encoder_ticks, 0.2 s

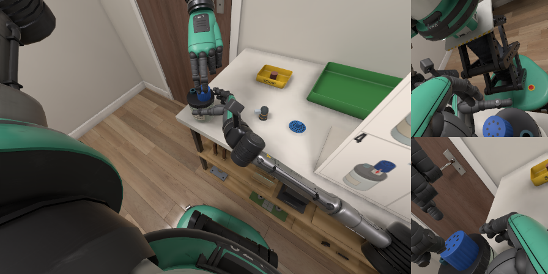R joints 49 17 -73 113 -18 -48 139, 461 204 81, 19 95 -25, 98 -20 1, 96, tips 15 -11 123, 21 103 125, 4 105 125, -13 105 122, -28 100 104. L joints -48 135 61 85 144 -102 -116, 462 212 162, -1 0 -100, 89 46 -1, 75, tips 15 -2 124, 24 -92 125, 6 -92 125, -10 -40 65, -22 -39 59. Torso joints 168. Base. Head 26 46. Camera 166 35 395, 45 30 -84, 42 -90 -10
2611,2244,1218,3337,1840,1503,3631,96,15,-11,123,21,103,125,4,105,125,-13,105,122,-28,100,104,1506,3586,2741,3020,3688,883,729,75,15,-2,124,24,-92,125,6,-92,125,-10,-40,65,-22,-39,59,168,0,0,2048,2341,2570

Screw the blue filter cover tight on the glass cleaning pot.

2628,2305,1226,3412,1879,1483,3627,96,14,-11,123,21,104,125,4,105,126,-13,105,122,-28,104,102,1531,3596,2753,3001,3709,848,745,75,15,-2,124,24,-93,125,6,-92,125,-10,-40,66,-21,-39,59,168,0,0,2048,2340,2569
